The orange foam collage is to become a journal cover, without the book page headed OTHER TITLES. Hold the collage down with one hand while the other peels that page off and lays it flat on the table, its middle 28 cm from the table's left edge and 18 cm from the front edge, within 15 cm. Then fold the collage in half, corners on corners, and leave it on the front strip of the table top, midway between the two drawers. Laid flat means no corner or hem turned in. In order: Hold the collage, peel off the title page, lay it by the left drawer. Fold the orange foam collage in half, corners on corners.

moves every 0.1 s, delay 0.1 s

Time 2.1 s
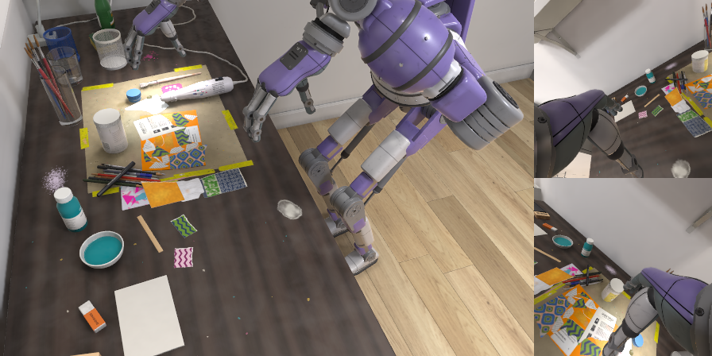C545 R435636489500600500411500455096t515488623i521606624m504606625r487607622e461621568 L505616404500600500589500545096t515512623i521394624m504394625r488393622e587609399

hold
R500502500 L500502500e498503500
R500508500e499502503 L500508500e495513499
R500516500e497506504 L499515500e493522499
R499522500e496513504 L499522500e492529498
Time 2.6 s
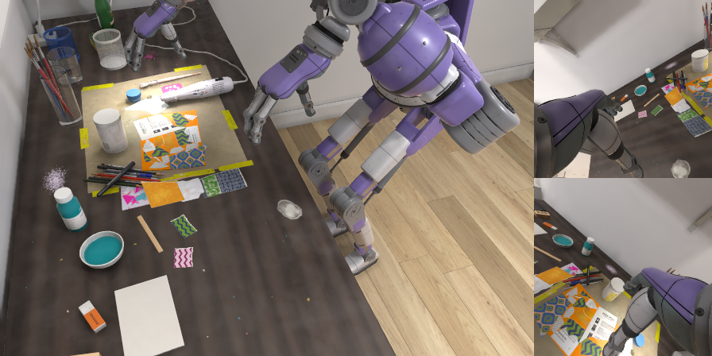C545 R435640489500600500411500455096t515488623i521606624m504606625r487607622e461622569 L505619404500600500589500545096t515512623i521394624m504394625r488393622e585614398

R499526500500500499500e496519503 L500526499500500499500e493532498
R500530500e497522503 L500530499e495534499
R500525500e497519502 L499526500e496528499
R500522500e497518501 L499522501e497525499
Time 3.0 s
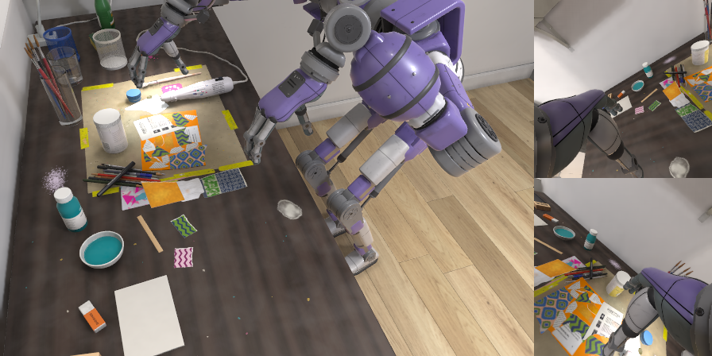C545 R435652488501600500411501455096t515488623i521606624m504606625r487607622e460631570 L505631404501600500589499545096t515512623i521394624m504394625r488393622e583627398

R500518500e496517500 L500518500e497522498
R500522500e496520500 L500521500e496525498
R500521500e496519500 L500521499e496525498
R500520500e496519500 L500520500e496525498
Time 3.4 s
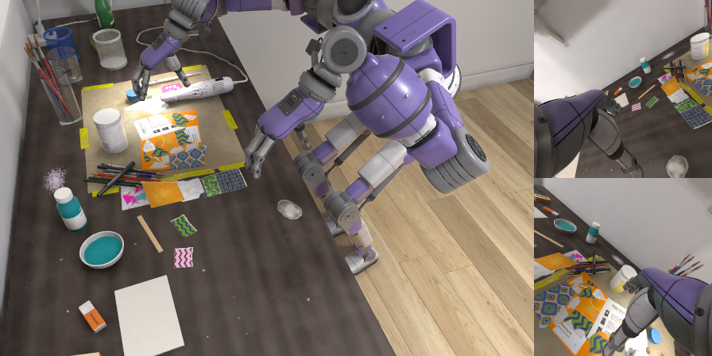C545 R435660488501600500411501455096t515488623i521606624m504606625r487607622e458639571 L504639404501600500589499545096t515512623i521394624m504394625r488393622e582637397

R500519500e496519500 L500520500e496524498
R500519500e495518500 L500519500e495524498
R500519500e495519500 L500519500e494525498
R500517500e495519500 L501517501e493525498
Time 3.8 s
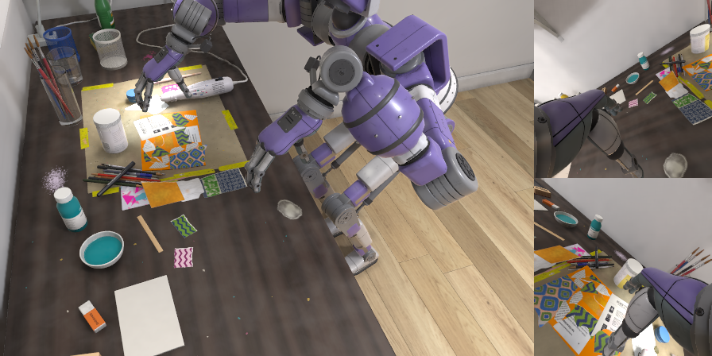C545 R435669489501600500411501455096t515488623i521606624m504606625r487607622e456647571 L505648404501600500589499545096t515512623i521394624m504394625r488393622e580648396

R500511500500500501500e495515499 L501512501e491522497
R501504500e496508499 L501505500500500501500e491515498
hold
hold
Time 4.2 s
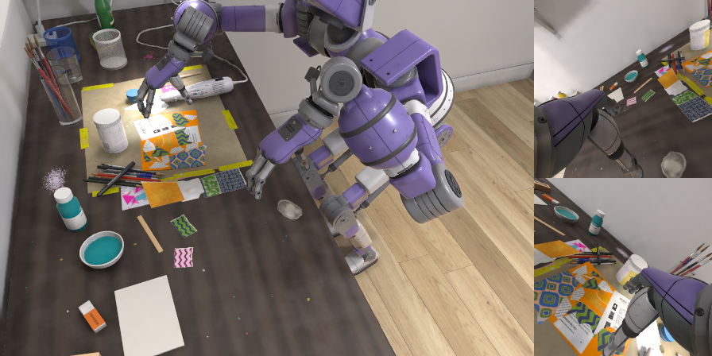C545 R435671488500600500411500455096t515488623i521606624m504606625r487607622e455651570 L505650404500600500589500545096t515512623i521394624m504394625r488393622e577654395

hold
hold
hold
Li499500500m500504500
Li498500500m500524497r500516501
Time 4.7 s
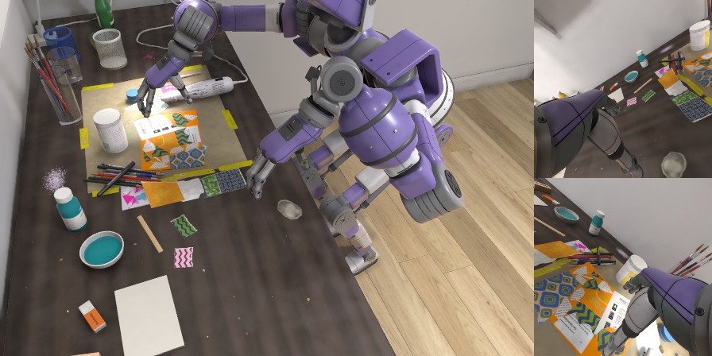C545 R435671488500600500411500455096t515488623i521606624m504606625r487607622e455651570 L505650404500600500589500545096t515512623i521394624m504394625r488393622e577654395

Li496500500m501550480r500543492
Li495500500m502553456r502561465
Lm501532458r503546448
Lm501511476
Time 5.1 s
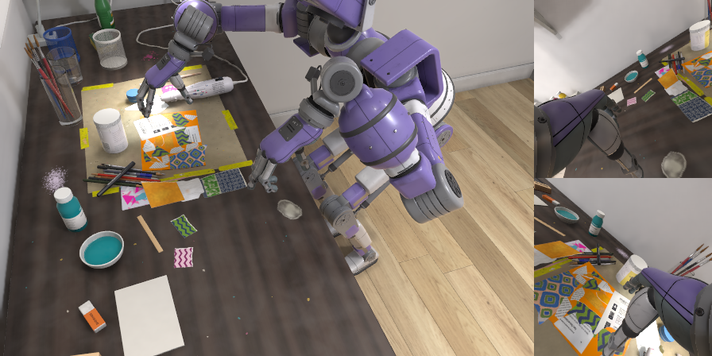C545 R435671488500600500411500455096t515488623i521606624m504606625r487607622e455651570 L505650404500600500589500545074t515512623i516395624m505452592r489452599e577654395

hold
Lm501501495r500500494
Rt500501501i500499501m500498500r500498500 L500500501t500499501i500502501r500499496
R503502503500498500500t500507501i500493501m500493500r500493500 L495501505500502500500t500493501i500507501m500500497e497497500
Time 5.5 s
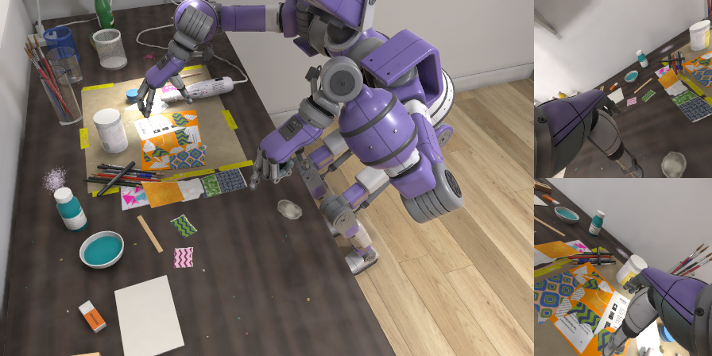C545 R435671488500600500411500455096t515488623i521606624m504606625r487607622e455651570 L505650404500600500589500545071t515512623i515396624m506456576r490460568e577654395

R506504507500495500500t500511501i500488501m500488500r500488500 L489501512499506500500t500488502i500512501e495495499
R508507511500493500500t500515501i500486501m500488500r500488500 L480502520498510501500t500486501i500512500e490494499
R509508511500492500500t500513500i500488500m500488500r500488500 L474504526498513501500i500511500e481496500
R509508511500492500500t500512500i500489500m500488500r500488500 L467505531498516501500i500511500e469501502
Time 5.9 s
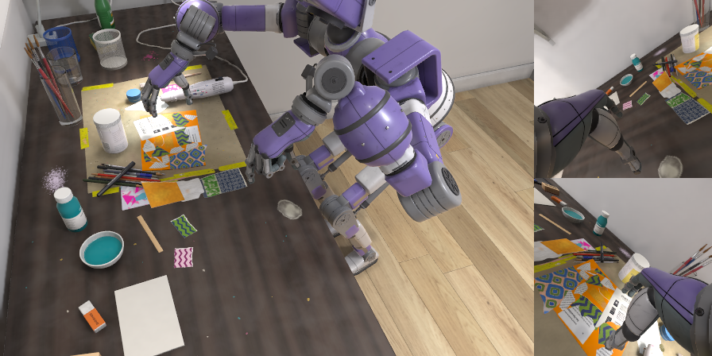C545 R437673492500600500414500448075t515502625i521591626m504593625r488593622e456653576 L499651410499600498593501536049t515498626i515411626m506456575r490460566e572652395

R509509511500492499500t500513500i500490500m500488500r500488500 L463506534498518501500t500496499i500511500
R509508511500492499500t500513500i500489500m500488500r500488500 L461507537498519501500t500491500i500511500
R509508510500492500500t500510500i500488500m500488500r500488500 L461507538497519501500t500489500i500505500
R508508510500492500500t500509500i500487500m500488500r500488500 L462507537497519501500t500490500i500504500
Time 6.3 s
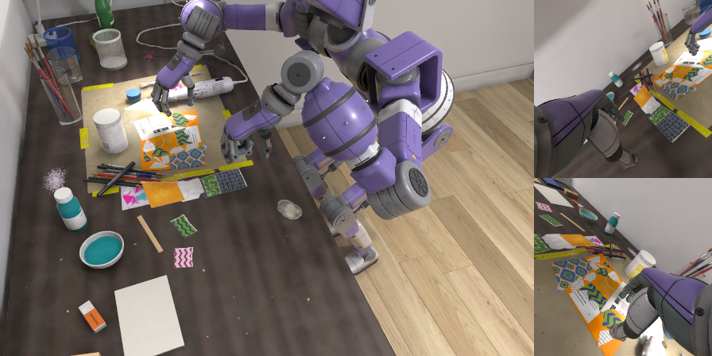C545 R441677496500600500421500438044t515518624i521577626m504577625r488577622e458655583 L484654425498600495599503510035t515490625i515424626m506456575r490460566e554654398

R508507509500493500500t500509500i500494500m500489500r500490500 L462506536498518501500t500496500i500501500
R505505506t500505500i500494500m500495500 L462507537498519501500t500495499i500510498m500500499r500500499
R502502502t500504500m500497500r500497500 L462507537497519502500t500500499i500501500m500500499
Rt500502499i500497499 L461507537497519502500t500499500i499500500m501500500
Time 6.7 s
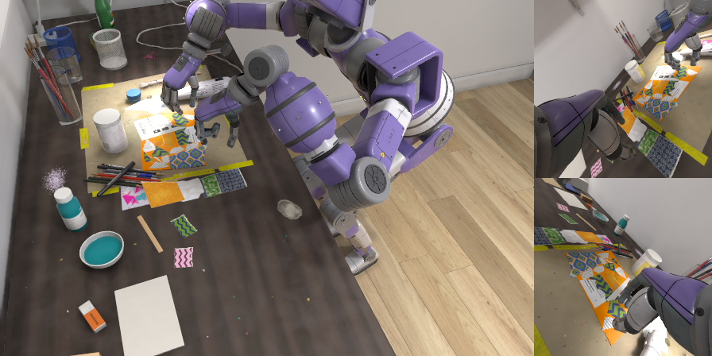C545 R444679499499600500426500432025t515526625i521566626m504566625r488566622e460656587 L467656440495600492598503483023t515482624i515430625m506457574r490460566e538656405

Rt501509498i500494498m500496499 L461507537498519501500t500498500i500496500m500500501
Rt500501500i500499500m500499500 L462507536498518501500i500498500r500500501
R500500500t500505499i500497499m500499499 L462509536498518502500
Rt499497501i500503501m500501500 L462511535497519502500e472496525
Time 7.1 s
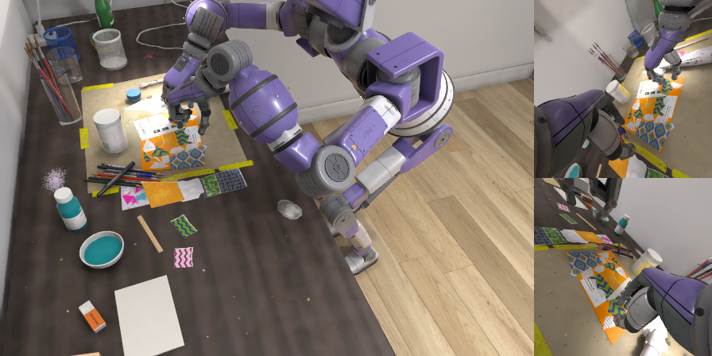C545 R444679499500600500426500433016t515531624i521562625m504563625r488565622e460656587 L451659456492599491590503456024t515481624i515427625m506457574r490460566e523656416

L462513535497519501500e473496528
Rt500497501 L462514534498518501500
L463516533498518502500
L463518532498519502500
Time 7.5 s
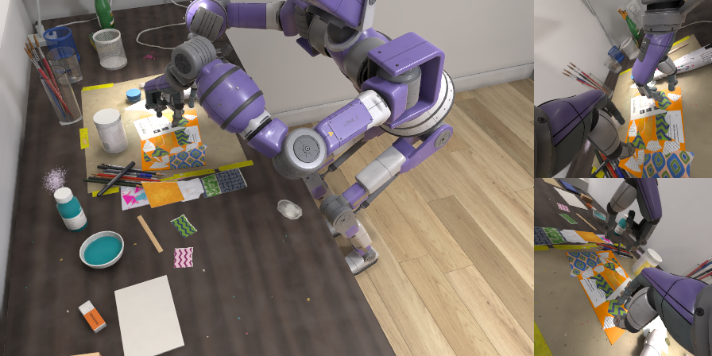C545 R444679499500600500426500433020t515529624i521564626m504564625r488565622e460655587 L435665471488599490575502433024t515480624i515426625m506457575r490460566e511654429

L463519532498519502500
L465519530498517501500
L471516525498514501500e483484536
L478512519498511501500e488480529
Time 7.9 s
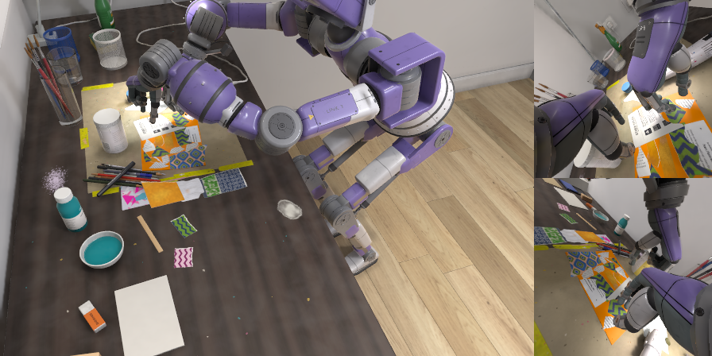C545 R444679499500600500426500433020t515529624i521564626m504564625r488565622e460656587 L420673484484598490555500416024t515480624i515426625m506457575r490460566e502650447

L484508512499508502500e491484522
L491504506500504501500e496491513
L496501502
hold
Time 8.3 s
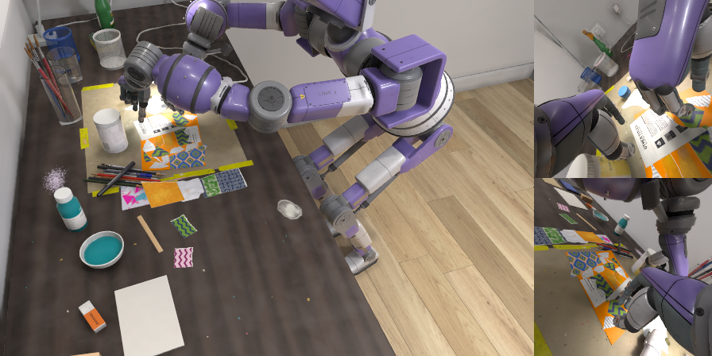C545 R444679499500600500426500433020t515529624i521564626m504564625r488565622e460656587 L414676489482598490546500411024t515480624i515426625m506457575r490460566e500645453

L500500500
hold
R500505500500499500500 L500507499
R500510500 L499514500500500501500e500504495
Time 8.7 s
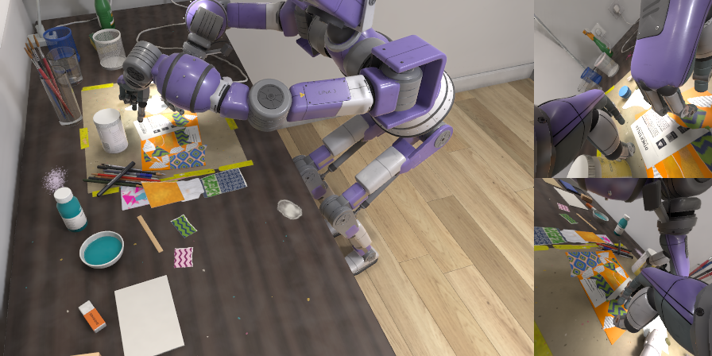C545 R444679499500600500426500432020t515529624i521564626m504564625r488565622e460656587 L414676489482598490546500411024t515480624i515426625m506457575r490460566e500646453

R500513500 L498518500e501504495
R500512500 L498516500e500502497
R500508500499500499500 L499511500e500502499
R500504500
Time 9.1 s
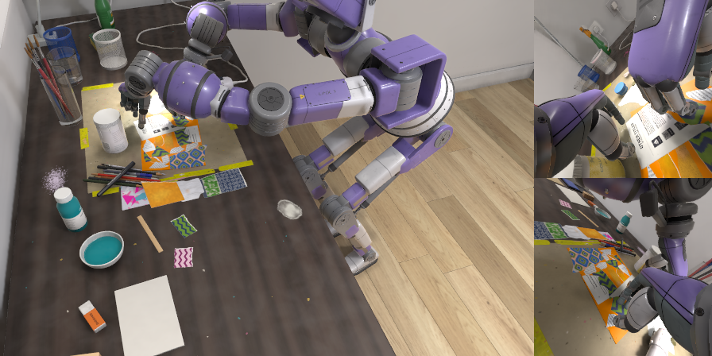C545 R444684499500600500427500432020t515529624i521564626m504564625r488565622e460658589 L413683489481598490546500411024t515480624i515426625m506457575r490460566e500647452

R499500501500500500500
R500500500
R500500500
R500501500
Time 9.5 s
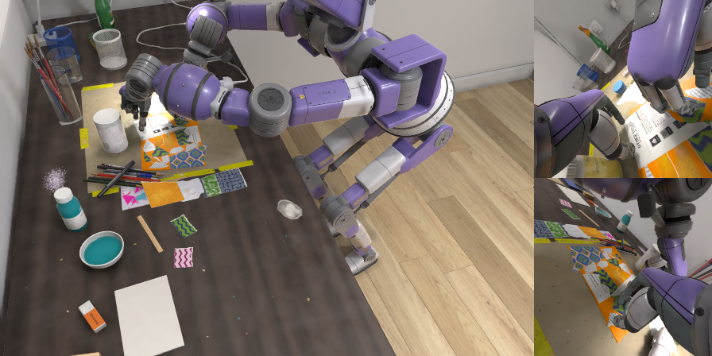C545 R444685499500600500427500432020t515529624i521564626m504564625r488565622e461658589 L413683489481598490546500411024t515480624i515426625m506457575r490460566e500647452

R500501500
R500502500
R500502500
R500502500
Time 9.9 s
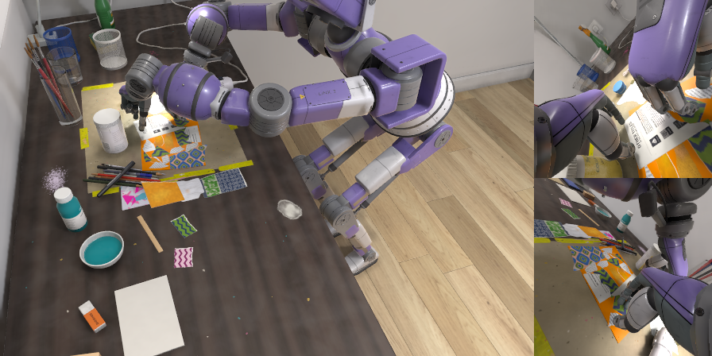C545 R444685499500600500427500432020t515529624i521564626m504564625r488565622e461658589 L413683489481598490546500411024t515480624i515426625m506457575r490460566e500647452

R500501500
hold
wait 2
R500501500
R500502500
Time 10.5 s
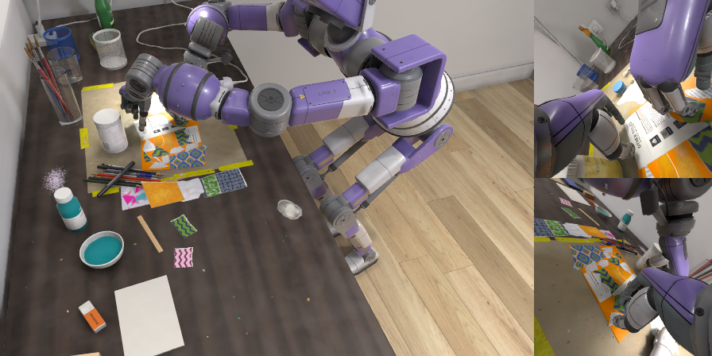C545 R444686499500600500427500432020t515529624i521564626m504564625r488565622e461658589 L413683489481598490546500411024t515480624i515426625m506457575r490460566e500647452

R500502500
R500502500
hold
hold
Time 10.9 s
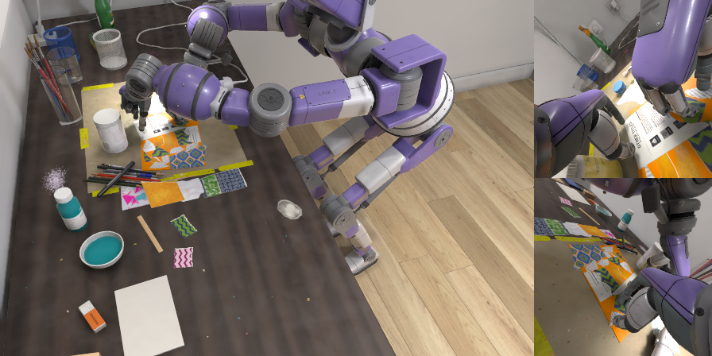C545 R444686499500600500427500432020t515529624i521564626m504564625r488565622e461659589 L413683489481598490546500411024t515480624i515426625m506457575r490460566e500647452

hold
R500501500
hold
R500502500
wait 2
L499504500500502500500
L498508500
L498511500500503500500e499500503
L498510500e499498502
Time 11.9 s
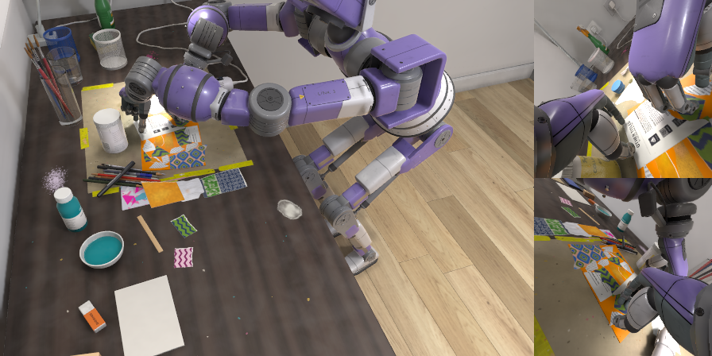C545 R444686499500600500427500432020t515529624i521564626m504564625r488565622e461659589 L413686489481598491544500410024t515480624i515426625m506457575r490460566e500648453

L498505500
Li500501500
Ri500499499 Lt499494499i500506499m500500499r500500499
Lt500488498i501511498m500500497r500500497
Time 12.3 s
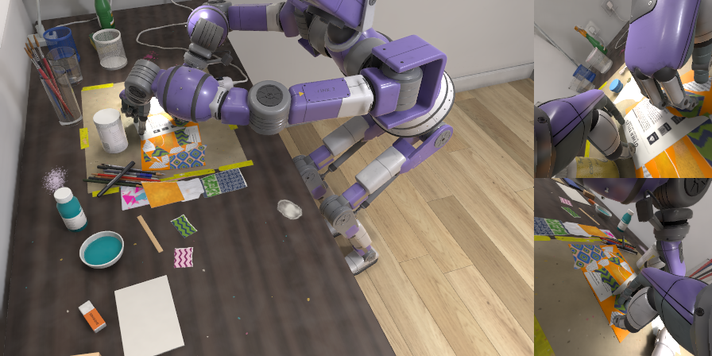C545 R444686499500600500427500432020t515529624i521565625m504564625r488565622e461659589 L412686489481598491543500410023t516480624i515428625m506457574r490460566e500647453

R500502500 L499503500500501500500t500486498i501513498
R500502500 Lt500492499i500507499m500500497r500500497
Ri500501501 Lt500498500i500501500m500500497r500500497
L500503500t500501501i500498501m500500497r500500497
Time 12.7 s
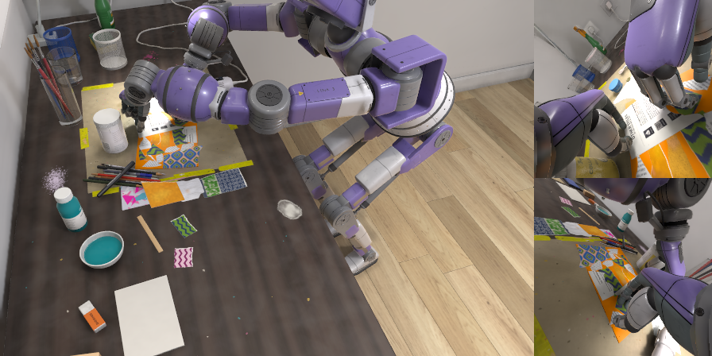C545 R444686499500600500427500432019t515530624i521564625m504564625r488565622e461659589 L412687489481598491542500409006t516469622i516439623m506457570r490460562e500647454

Rt500499500 Lt500502501i500497501m500500497r500500497
Li499497501r500499498
Lt500503501m500499500r500499500
Lm500500502r500500502
Lm500500503r500500503
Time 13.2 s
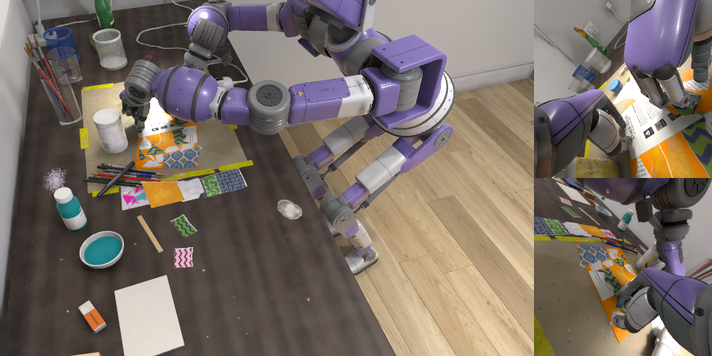C545 R444686499500600500427500432019t515530624i521564625m504564625r488565622e461659589 L412687489481598491542500409008t515469623i516436625m506456568r490459560e500647454

hold
L500504500t501492498i502510497
Lt502478493i504524491m500500499r500500499
Lt504466484i506533483m500500497r500500497
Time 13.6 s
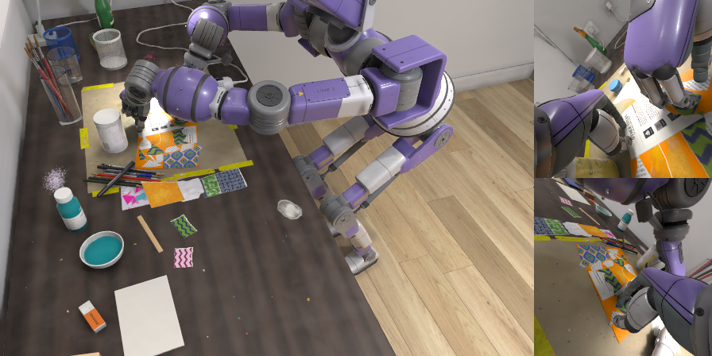C545 R444686499500600500427500432019t515530624i521564625m504564625r488565622e461659589 L412687489481598491542500409000t516462621i518447621m506456570r490459562e500647454

Rt499498500 L500504500t504471486i504525486
Ri501501500 Lt504473486i504522487m500500497r500500497
L499503500i504522487m500500497r500499497
Rt498498501 L499504500t505473485i504524486m500500497
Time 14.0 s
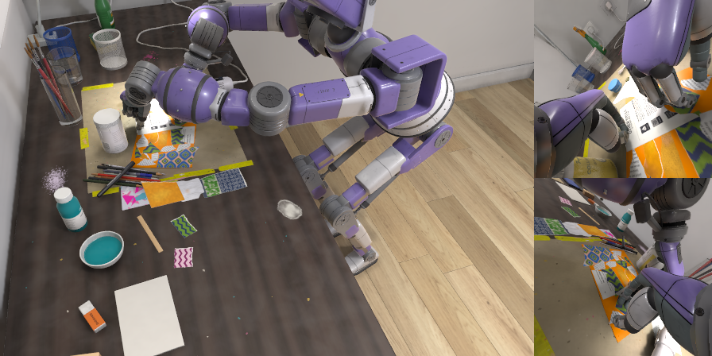C545 R444687499500600500427500432020t516529624i521564625m504564625r488565622e461659589 L412687489481598491542500409000t514458620i518450620m506456566r490459558e500647453

Lt506472485i505525486r500499498
R500503500 Lt506471484i505525485m500499498r499499499
R500503500 Lt507470484i505525484
Li505526484m500499499
R500502500t498498500 Lt508470484
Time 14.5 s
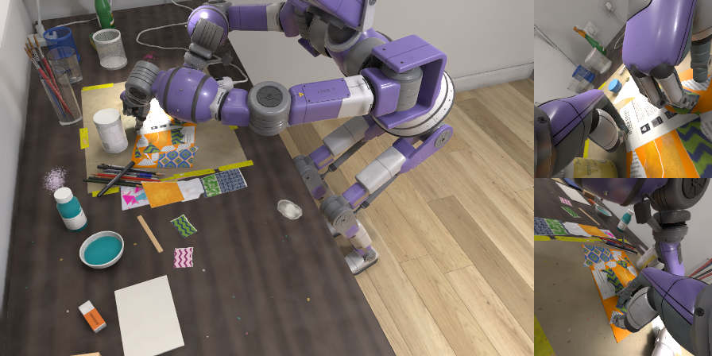C545 R444686499500600500427500432019t516530624i521565625m504564625r488565622e461659589 L412687489480598491542500409000t511457621i518452621m507455563r489457556e500648453

L499501500
Rt498497500 Lt508476488i504519488m500500501r501500501
L500500499t505496498i500500499m500502504r501501505
L500498500t504517503i497480504m500503507r500500506
L499496501t502521503i497475504m500501506r500503507e500493501
